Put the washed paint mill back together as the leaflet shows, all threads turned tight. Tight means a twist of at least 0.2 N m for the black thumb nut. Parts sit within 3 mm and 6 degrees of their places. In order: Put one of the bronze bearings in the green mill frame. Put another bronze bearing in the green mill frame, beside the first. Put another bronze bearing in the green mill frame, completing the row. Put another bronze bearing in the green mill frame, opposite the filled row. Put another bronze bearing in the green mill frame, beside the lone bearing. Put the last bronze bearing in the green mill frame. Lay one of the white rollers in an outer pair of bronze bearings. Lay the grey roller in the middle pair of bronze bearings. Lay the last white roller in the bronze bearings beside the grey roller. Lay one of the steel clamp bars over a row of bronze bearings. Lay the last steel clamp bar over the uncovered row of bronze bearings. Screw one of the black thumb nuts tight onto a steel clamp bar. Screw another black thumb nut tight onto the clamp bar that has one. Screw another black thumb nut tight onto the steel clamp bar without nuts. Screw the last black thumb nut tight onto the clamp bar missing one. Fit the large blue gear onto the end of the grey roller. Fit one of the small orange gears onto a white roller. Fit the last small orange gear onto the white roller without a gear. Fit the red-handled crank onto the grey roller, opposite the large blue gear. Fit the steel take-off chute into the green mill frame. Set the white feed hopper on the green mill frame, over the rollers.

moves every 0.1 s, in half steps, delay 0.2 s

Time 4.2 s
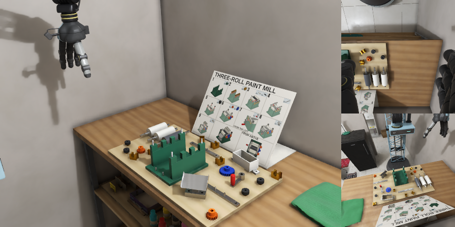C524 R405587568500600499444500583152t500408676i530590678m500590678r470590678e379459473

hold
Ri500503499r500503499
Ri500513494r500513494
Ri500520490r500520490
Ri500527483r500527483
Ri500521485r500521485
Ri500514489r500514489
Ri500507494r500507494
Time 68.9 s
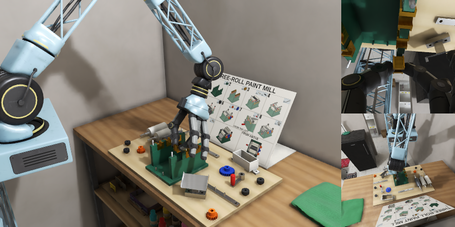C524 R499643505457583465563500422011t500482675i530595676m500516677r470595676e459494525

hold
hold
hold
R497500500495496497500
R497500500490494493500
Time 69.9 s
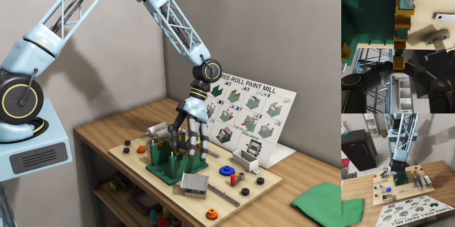C524 R499644504459582460564494423011t500482675i530595676m500516677r470595676e458495529

hold
R500504500
R500504500
R500504500
hold
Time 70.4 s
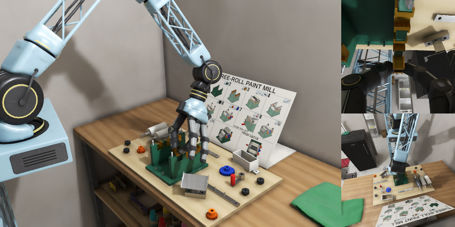C524 R499645504459582460564494423011t500482675i530595676m500516677r470595676e458496530

hold
hold
R500506500
R498512499
R500514500
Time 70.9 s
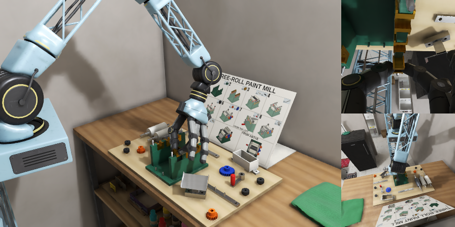C524 R499646504459582460564494423011t500482675i530595676m500516677r470595676e458496530

R500514500
R500514500
R500514500
R500510500
R500506500
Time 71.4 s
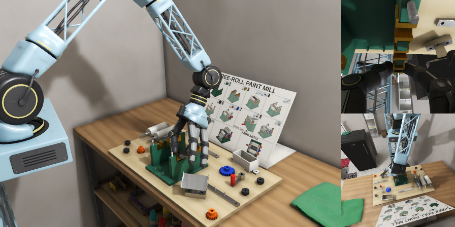C524 R499650504459582460564494423011t500482675i530595676m500516677r470595676e460499531

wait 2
Rt500506498m500490496
Rt500502499m500497499
Rt500499500m500501500
hold
Rt500499500m500501500
Rt500499500
Rt500497500m500503500
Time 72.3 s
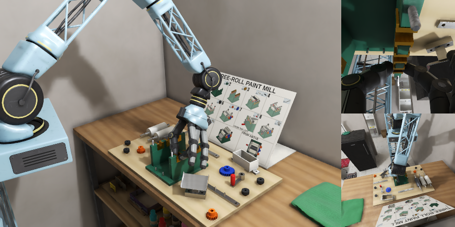C524 R499651505459582460564494423014t500480676i530595676m500518678r470595676e461499531

Rt500492500i500510495m500507500r500510495
Rt500493500i500518490m500508500r500517491
Ri500522486m500505500r500520488
R498498499t500499500i500516489m500501500r500516489
R500490500t500496500i500512491m500503500r500512491
R500480503500498500500t500493500i500507494m500507500r500509493
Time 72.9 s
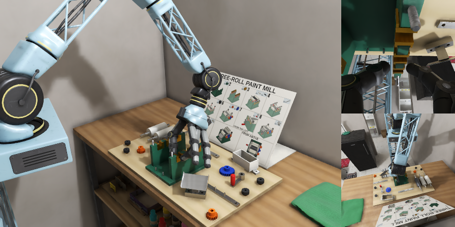C524 R499651504459582460564494423029t500473676i530616664m500525678r470615665e461499531

R496464519504492498500t500490500i500504496m500510500
R490452542506482495500t500489500i500502498m500511500r500502498
R480454577512464489500t500488500m500511500r500502498
R475466605519448487500t500488500i500501499m500511500
R473476618525436486500t500488500m500512500r500503497
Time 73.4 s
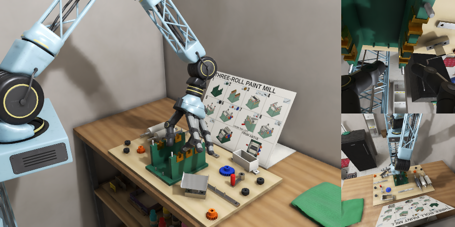C524 R498643511466585459571495430050t500462676i530624657m500536678r470622659e454493530

R473486618532430486500t500488500m500512500
R474494614536426491500t500487500m500512500
R475502612535424495500t500487500m500511500
R478514612536424501500t500489500m500510500r500504496
R479524610538426505500
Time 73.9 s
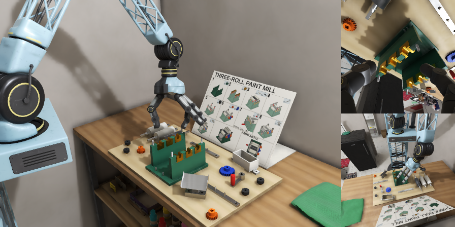C524 R491639545500597477600498493089t500443676i530624657m500556678r470622659e434477526

R483534603536432511500t500496500
R484544599532438513500
R489548585525450513500e593542475
R491546565519464511500e583546483
R496538541511478508500e562540492
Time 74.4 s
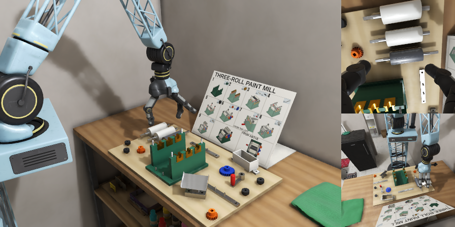C524 R486648572498600503587500548102t500436676i530624657m500562678r470622659e445480521

R498532523508488506500e543532498
R500522510e526520498
R500514503e516512499
R500506500e507504497
hold
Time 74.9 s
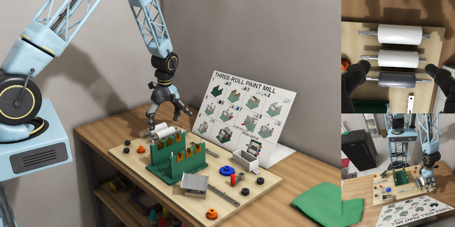C524 R485656580492599510579500562102t500436676i530624657m500562678r470622659e459490520

hold
hold
R501506498
R501516498499498502500
R501524498
R503526500
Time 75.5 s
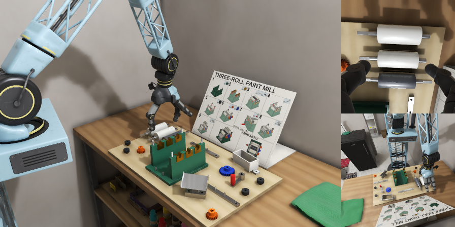C524 R484657580492599510579500561102t500436676i530624657m500562678r470622659e460490520

R501522498
R501518498
R500512500
R500508500
hold
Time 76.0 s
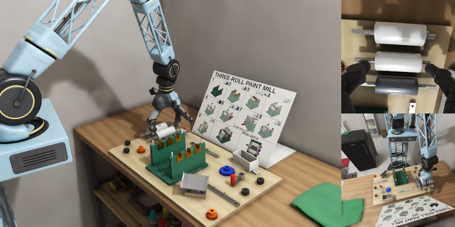C524 R485663580491599509578501562102t500436676i530624657m500562678r470622659e463494522

hold
hold
Rt500506500m500496500r500503498
Rt500507500m500493500
Rt500507500m500490500
Rt500507500m500495500
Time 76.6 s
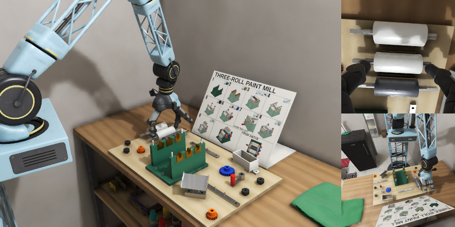C524 R485664580491599510578501562098t500439676i530624657m500560678r470623658e463495523

Rt500501500m500499500
Rt500503500i500498502m500488500r500497502
Rt500510500i500495504m500476498r500493506
Rt500517499i500492506m500467495r500492506
Ri500492506m500470495r500492506
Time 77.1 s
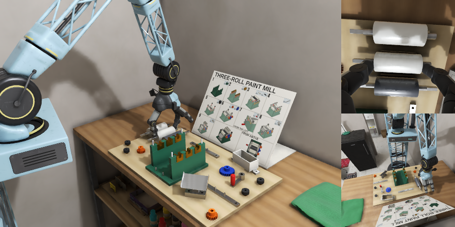C524 R485664580491599510578501562088t500443676i530623658m500554678r470622658e463495523

Rt500522498i500492506m500467494r500492506
Ri500492505r500492505
Ri500492505r500492505
Ri500492505r500492505
Ri500494504r500492504
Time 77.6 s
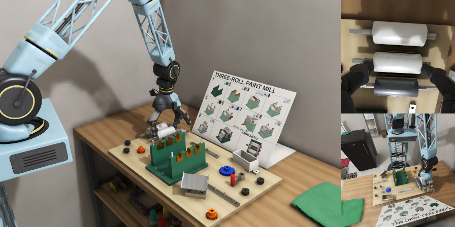C524 R485664580491599509578501562085t500443676i530610667m500552678r470609668e463495523

Ri500494504r500492504
Ri500494504r500493504
R498494499i500494504
R498486499i500493504r500495503
R502464494500494500500
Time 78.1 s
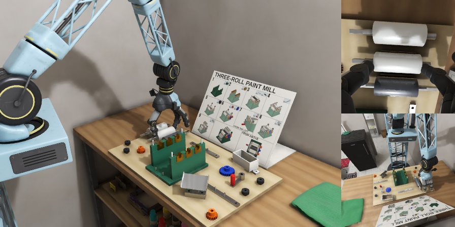C524 R485664580491599509578501562085t500443676i530600674m500552678r470598674e463495523

R507438483498484499500
R514416466500464497500
R522404447498442496500
R531408429496426495500
R533422418496418495500
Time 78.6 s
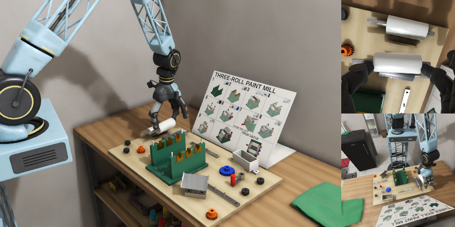C524 R487650575491599507565500576085t500443676i530596676m500552678r470595676e460487515

R536442411496414495500
R541460404496414495500
R541476400499418494500
R541488397499422494500
R539496400499430494500
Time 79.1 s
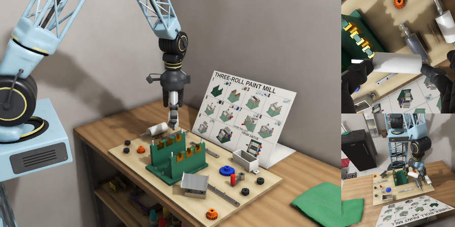C524 R497633551495600500491500600085t500443676i530596676m500552678r470595676e458476492

R534504417501444496500
R525510437500460497500
R515518462498476499500
R508520481500486500500
R503514492
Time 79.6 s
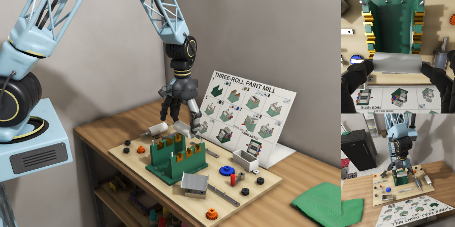C524 R505635529499600499441500581085t500443676i530596676m500552678r470595676e461475474

R500506497
R499502502500500497500
hold
R500496500
hold
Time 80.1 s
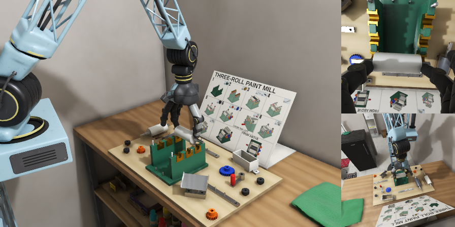C524 R506638528500600499438501578085t500443676i530596676m500552678r470595676e463477473

hold
R499502502
R498504503502502501500
R498504503
R500502500
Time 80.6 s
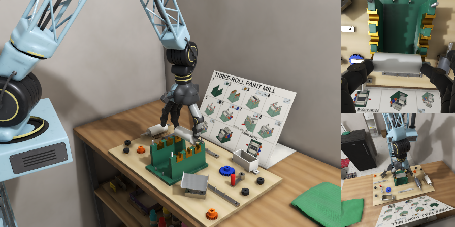C524 R506638528500600499438501578085t500443676i530596676m500552678r470595676e463476473

R498500499
R498500499
R500502500
R500502500
R500502500
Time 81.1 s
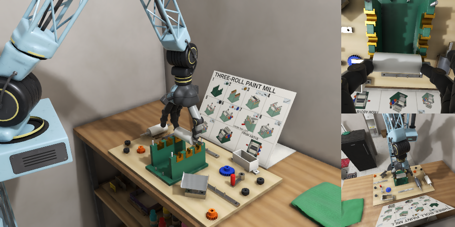C524 R506640528499600500439500579085t500443676i530596676m500552678r470595676e464477474

R498502499
hold
R500498500
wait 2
R500504500
R500510500
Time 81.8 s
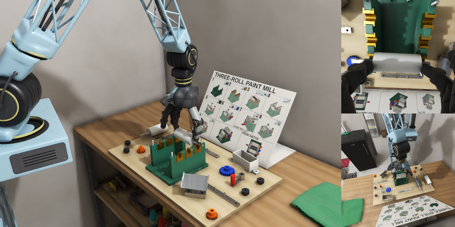C524 R506641528499600500439500579085t500443676i530596676m500552678r470595676e465478474

R500514500
R500514500
R500512500
R500510500
R500508500
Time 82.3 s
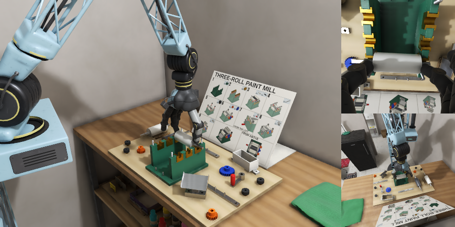C524 R506644528499600500439500579085t500443676i530596676m500552678r470595676e467480475

hold
hold
R498500499
R498502499t500518498i500499500m500475496
Rt500512501i500504498m500480499r500505498
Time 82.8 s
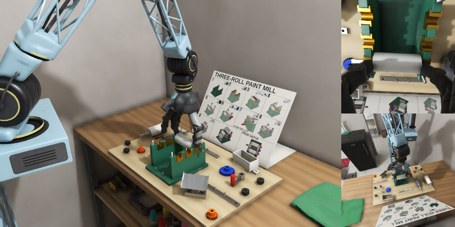C524 R506646528500600500439500579085t500443676i530596676m500552678r470595676e468481476

Rt500495505i500514492m500500505r500515492
Rt500478504i500517491m500525504r500517491
Rt500470500i500516490m500535500r500516490
Ri500516489m500532497r500515489
Ri500513490m500519495r500511491
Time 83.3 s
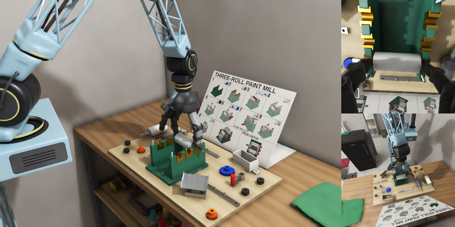C524 R506645528500600500438500579108t500430681i530610669m500562683r470610668e468480476

Rt500495498r500509493
Rt500493497
R502498501t500497498m500499500
R500492500t500502499m500495500
R499482502t500507499m500492500
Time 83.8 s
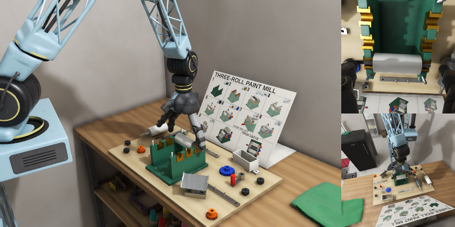C524 R506646528499600500439500579152t500410677i530624658m500589678r470624658e468481476

R495466514500510500500t500509499m500490499
R491454530501524498500t500510499m500490499
R483464552502542497500t500509500m500490500
R477482567502556497500t500508500m500490500
R478496570501562496500t500507500m500490500
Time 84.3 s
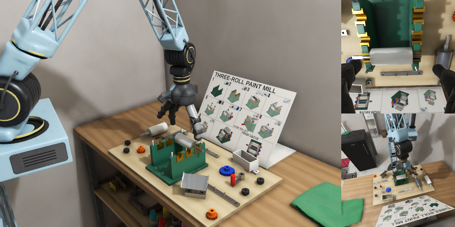C524 R504639533501600500449500586131t500421676i530624657m500575678r470623658e463477477

R479500564499562494500t500506500m500495500
R480502559501560496500t500507500m500495500
R481508555501558496500t500508499
R483516552499556494500t500500501m500492500r500501499
R483520552499556494500t500497500m500499500
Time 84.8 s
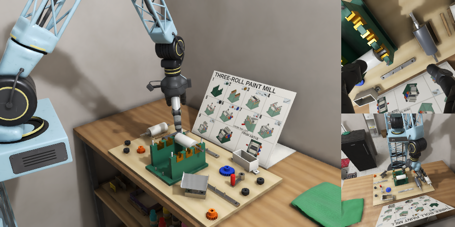C524 R499638550505600499505500600110t500431676i530624657m500564678r470623658e455475495

R484528550497558493500t500499500
R485534548497560493500t500505499m500502500r500502498
R484542547497556493500t500508500i500499501m500490500r500500499
R486546541498552496500t500503500i500500499m500501500r500502498
R489546534498544496500t500501500m500502500r500504496
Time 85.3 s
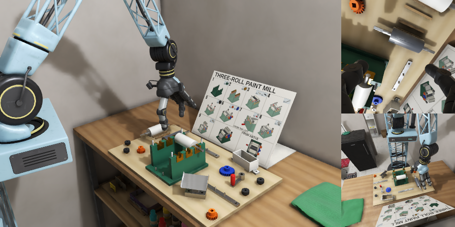C524 R494647565508599492562501579102t500435676i530624658m500560678r470622660e447481521

R494540523498528496500i500502498r500503497e501532544
R496530512498514499500i500503497r500503497e506522526
R499518504i500503497e504512512
R499510502i500505496r500503497
Ri500503497
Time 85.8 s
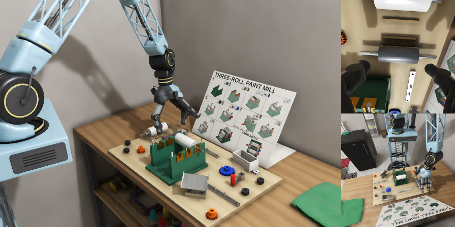C524 R493656570507599488579501561102t500436676i530621661m500561678r470619662e447489532

Rr500503497
Ri500505496r500503497
Ri500503497r500503497
R501502498
R501508498503500500500i500505496r500505496
R502516497504500501500i500503497
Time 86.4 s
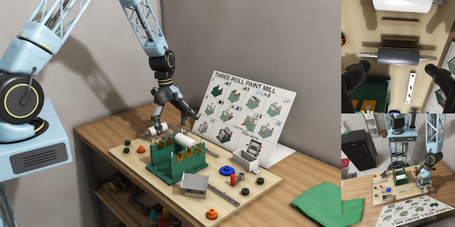C524 R492657570508599489579501562102t500436676i530621660m500562678r470616664e447489533

R501524496
R501526498502500501500i500505496r500505496
R499522502i500503497r500505496
R500516500
R498510499i500505496
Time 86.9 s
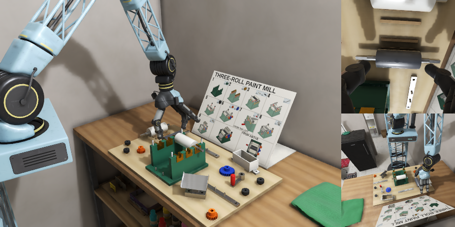C524 R493661570507599491579500562102t500436676i530620662m500562678r470621660e450492533

R500506500i500505496
Rr500502498
Ri500503497
hold
hold
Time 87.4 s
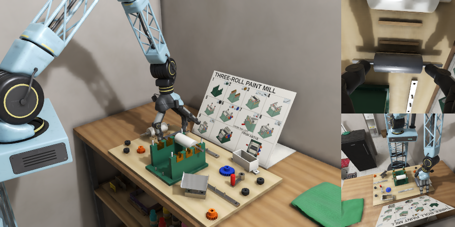C524 R493664570507599491579500562102t500436676i530623658m500562678r470623659e451494535

R496500502r500503497
R495502504
hold
hold
hold
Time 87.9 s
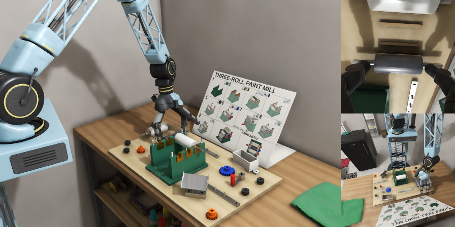C524 R492664570507599491579500562102t500436676i530625657m500562678r470623659e450494535

Rt500502500m500498500r500502498
Rt500505500m500495500
Rt500509500m500491500
Rt500511500m500490500r500503497
Rt500503500i500498501m500493500r500502498
Rt500508500i500493506m500483499r500499500
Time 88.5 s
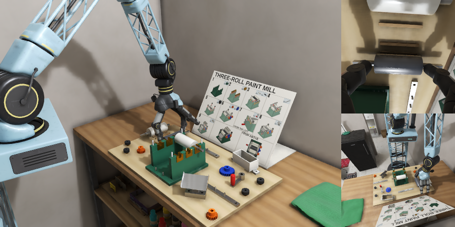C524 R492664570507599491579500562094t500440676i530625657m500557678r470621660e450494535

Rt500515499i500493506m500471497r500496503
Rt500518499i500492506m500470496r500494505
R498500499t500522498i500492506m500468495r500495504
Ri500492506m500468494r500496503
Ri500492505
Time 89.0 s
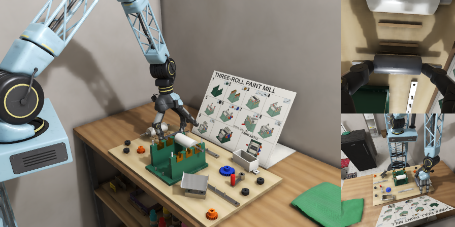C524 R492664571507599491579500562086t500443676i530617663m500553678r470614666e450494535

Ri500492505m500467494r500497502
Ri500492505
Ri500492505
Ri500491504r500499501
hold
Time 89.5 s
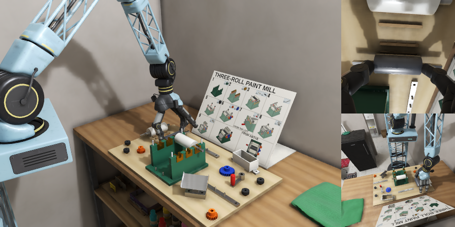C524 R492664571507599491579500562085t500444676i530605671m500553678r470609670e450494535

R500498500i500495502
R500492500
R498480499502502501500
R500456493502510501500
R503434482502522501500
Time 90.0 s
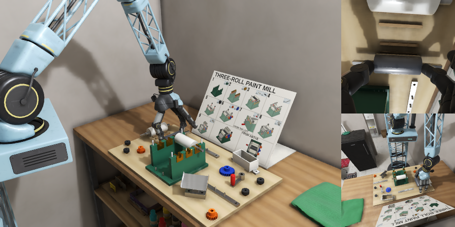C524 R492664571507599491579500562085t500444676i530595676m500553678r470606671e450494535

R505410465506546502500
R506400446509568504500
R508406433511580505500
R510424426510582502500
R510446419512584501500
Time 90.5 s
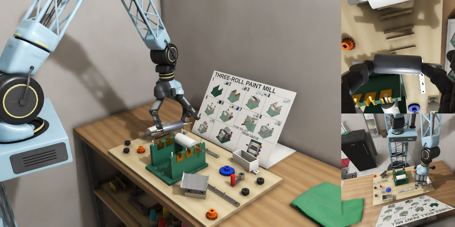C524 R493646563503600494595499532085t500444676i530595676m500553678r470606672e444480522

R510464409510584500500
R512482396510582497500
R512498396511580495500
R510508406508566496500
R507512424503548495500
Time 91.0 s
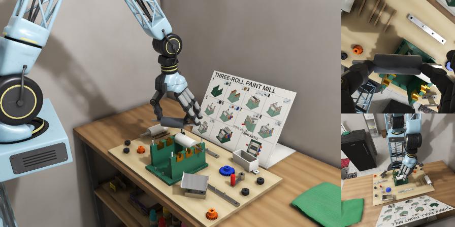C524 R496633537503600504586499448085t500444676i530595676m500552678r470606672e436467503

R505514447501532498500
R501514467501518498500
R504512481500508497500
R499508492
hold
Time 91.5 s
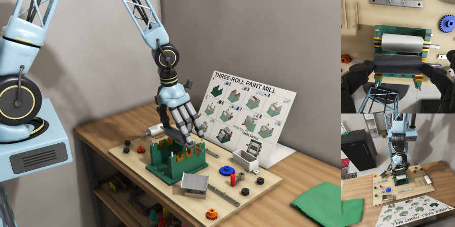C524 R498637522508599506562500422085t500444676i530595676m500552678r470606672e438467500

R500498500499500502500
hold
R500496500500500500500
R500498500
R501500498
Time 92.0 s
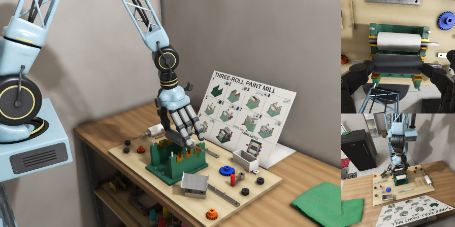C524 R498638521508600505562500421085t500444676i530595676m500552678r470606672e439468500

R501504498
R500504497
R500502497
R500502500
R500502500
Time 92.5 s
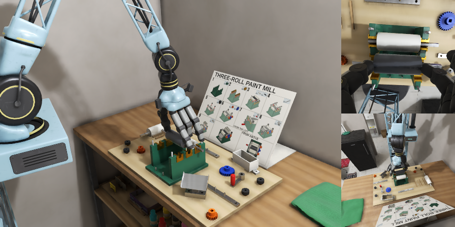C524 R498639521508600506562499421085t500444676i530595676m500552678r470606672e440468500

hold
R498500499
R498502499
R500504500
hold
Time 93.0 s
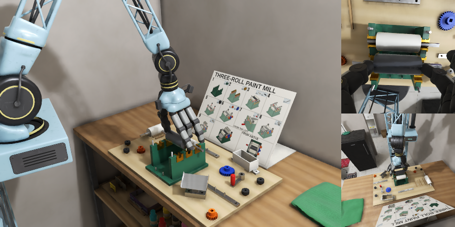C524 R498640521508600506562500421085t500444676i530595676m500552678r470606672e441469501

hold
hold
R500504500
R500512500
R500514500
R498512499
